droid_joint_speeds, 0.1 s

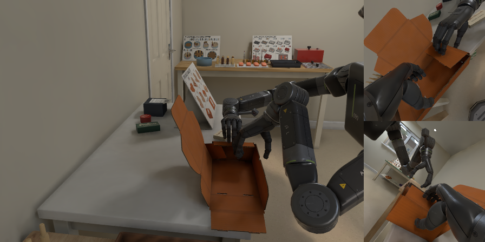R joints 60 52 -66 90 -31 58 90, 456 -112 876, -2 67 -74, -3 74 67, 63, tips 15 8 124, 21 86 125, 4 86 125, -13 86 122, -27 88 109. L joints 57 19 -48 128 37 -114 54, 406 39 914, -6 0 -100, -96 27 6, 62, tips 15 -8 124, 21 -85 125, 4 -85 125, -13 -86 121, -27 -88 110. Torso joints 232. Base. Camera 500 881 1330, 15 -93 -35, -99 -15 -1

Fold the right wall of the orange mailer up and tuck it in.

[0.00, 0.01, 0.01, 0.01, 0.01, 0.00, 0.00, 0.36, 0.000, 0.000, 0.000, 0.000, 0.000, 0.000, 0.000, 0.000, 0.000, 0.000, 0.000, 0.000, 0.000, 0.000, 0.000, 0.11, 0.68, 0.14, -0.37, 0.71, 0.83, 0.20, 0.58, 0.000, -0.043, 0.000, 0.000, 0.044, 0.000, 0.000, 0.042, 0.000, 0.000, 0.042, 0.000, 0.000, 0.040, 0.000, -0.003, 0.000, 0.000, 0.00]
